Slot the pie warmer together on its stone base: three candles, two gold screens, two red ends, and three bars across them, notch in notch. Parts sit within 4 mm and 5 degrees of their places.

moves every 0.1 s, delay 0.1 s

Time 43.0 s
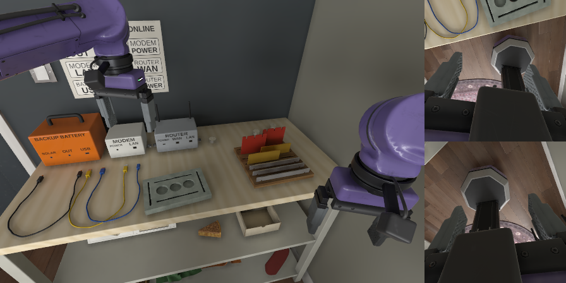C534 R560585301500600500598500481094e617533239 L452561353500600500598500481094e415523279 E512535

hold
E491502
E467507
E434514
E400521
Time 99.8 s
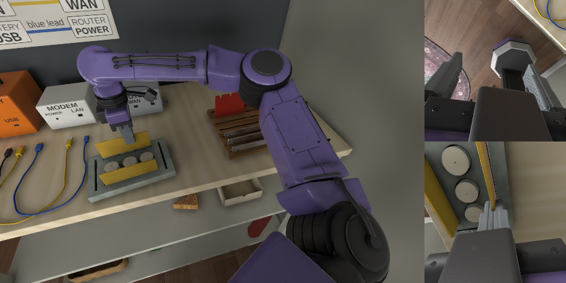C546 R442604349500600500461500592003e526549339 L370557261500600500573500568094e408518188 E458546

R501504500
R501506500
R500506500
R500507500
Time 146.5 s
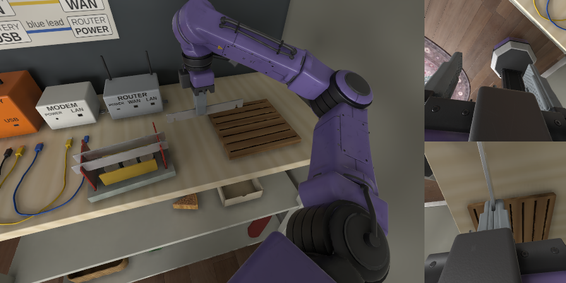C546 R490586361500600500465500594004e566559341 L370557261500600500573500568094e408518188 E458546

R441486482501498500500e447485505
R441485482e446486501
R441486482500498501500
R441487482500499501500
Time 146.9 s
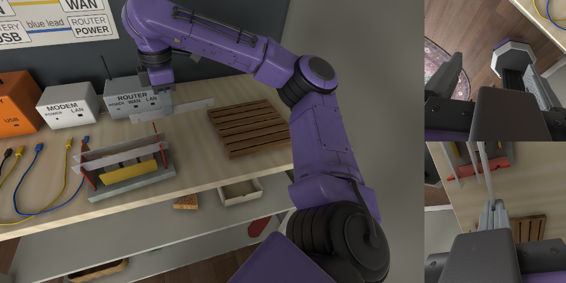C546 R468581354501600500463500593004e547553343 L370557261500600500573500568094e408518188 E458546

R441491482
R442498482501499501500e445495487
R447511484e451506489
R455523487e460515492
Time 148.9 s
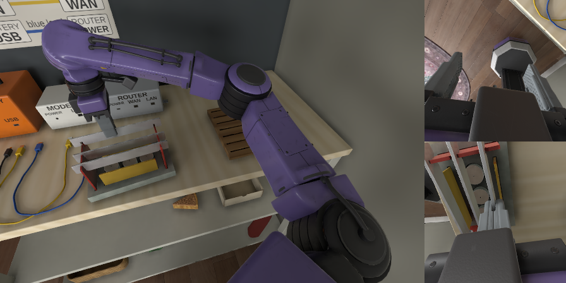C546 R435591343500600501461499592004e517555338 L370557261500600500573500568094e408518188 E458546

R500506499
R500506500
R500506500
R500506500
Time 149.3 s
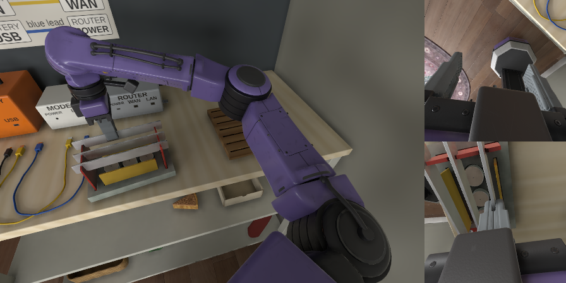C546 R435594343500600501461499592004e517556338 L370557261500600500573500568094e408518188 E458546

R500506500
R501505500e499507502
Re499504501
hold
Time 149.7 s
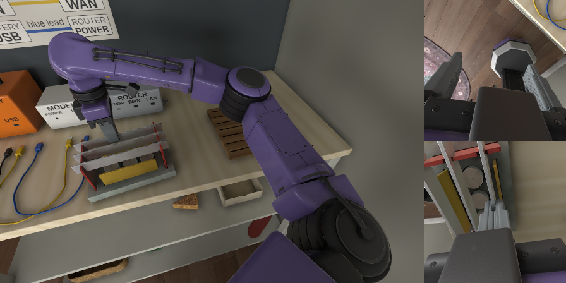C546 R435596343500600501461499592004e517558339 L370557261500600500573500568094e408518188 E458546

hold
hold
R500501500500500500514
hold
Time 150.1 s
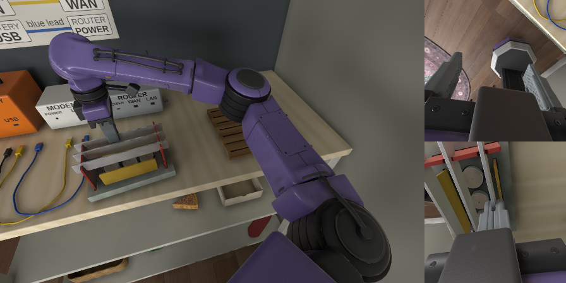C546 R435596343500600501461499592004e517558339 L370557261500600500573500568094e408518188 E458546

R500499500
R500488500
R501475499500500500540
R510459499500500500540e504478496
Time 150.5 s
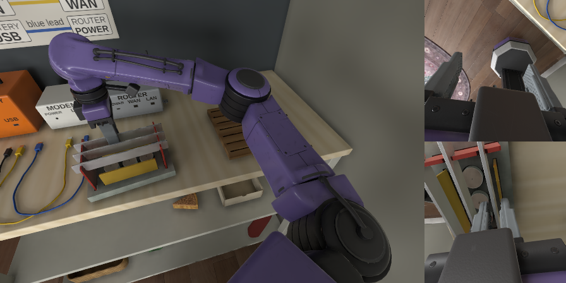C546 R435595343500600501461499592018e517558339 L370557261500600500573500568094e408518188 E458546

R520450499500500500523e513474497
R533448499e525472499
R541454499e533473500
R540465499499500499500e533480501
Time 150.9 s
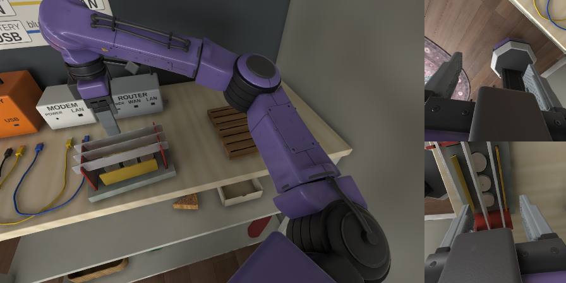C546 R441580343499600501461499592070e521549338 L370557261500600500573500568094e408518188 E458546

R531476499
R518488499
hold
hold
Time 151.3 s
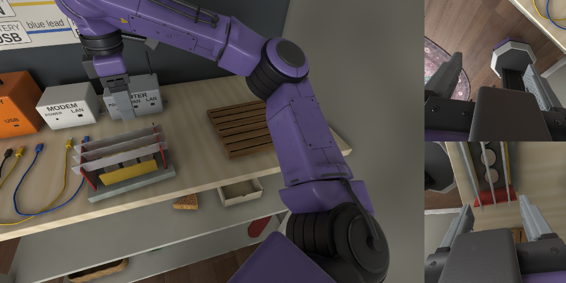C546 R452570343500600500461500592070e531544338 L370557261500600500573500568094e408518188 E458546

hold
hold
hold
hold
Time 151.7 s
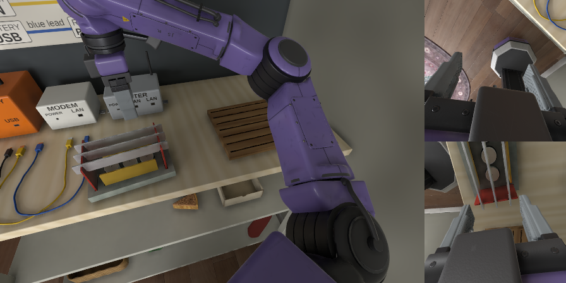C546 R453570343500600500461500592070e532544338 L370557261500600500573500568094e408518188 E458546

hold
hold
hold
hold
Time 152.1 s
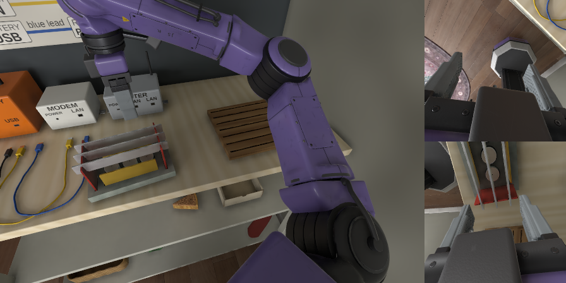C546 R453570343500600500461500592070e532544338 L370557261500600500573500568094e408518188 E458546

hold
hold
hold
hold
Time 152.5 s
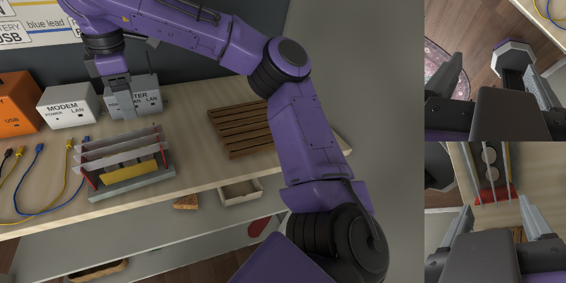C546 R453570343500600500461500592070e531544338 L370557261500600500573500568094e408518188 E458546

done
